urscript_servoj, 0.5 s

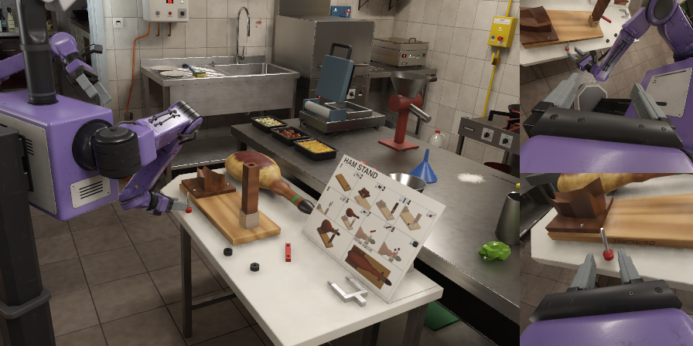R joints 96 -11 35 102 -1 103 119, 489 -13 45, 90 -10 -42, -11 -99 -1, 41. L joints 143 89 69 132 115 88 -29, 339 177 425, 7 -73 -68, -81 -44 39, 94. Torso joints 792. Base. Camera -551 -1065 774, 76 52 -38, 58 -81 4
servoj([1.6721, -0.1933, 0.6166, 1.7848, -0.0233, 1.7918, 2.0800]) # right
rq_move(143) # right
servoj([2.4934, 1.5485, 1.2039, 2.2988, 2.0088, 1.5307, -0.5019]) # left
rq_move(0) # left
set_torso([0.792])
set_base([0.000, 0.000, 0.0000])

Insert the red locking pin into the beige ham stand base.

servoj([1.6494, -0.1750, 0.6051, 1.7443, -0.0344, 1.7491, 2.0830]) # right
servoj([2.4929, 1.5476, 1.2035, 2.2980, 2.0094, 1.5298, -0.5020]) # left
set_base([0.000, 0.000, 0.0002])
